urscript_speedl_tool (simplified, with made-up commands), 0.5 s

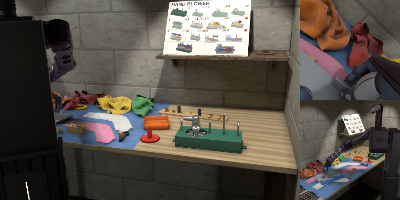R -561 546 1661, 0 100 0, 53 0 84, 1, tips 13 32 104, 19 45 106, 3 46 105, -10 46 102, -23 44 92. Base. Camera 579, -1 29 96, 100 4 0

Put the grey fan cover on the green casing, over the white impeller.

speedl(in_tool([0.001, 0.000, -0.038, 0.00, 0.00, 0.00]), a=5)
rq_move(255)
set_thumb([0.000, 0.000, 0.000])
set_index([0.000, 0.000, 0.000])
set_middle([0.000, 0.000, 0.000])
set_ring([0.000, 0.000, 0.000])
set_little([0.000, -0.002, 0.000])
set_base([0.000, 0.000, 0.000])
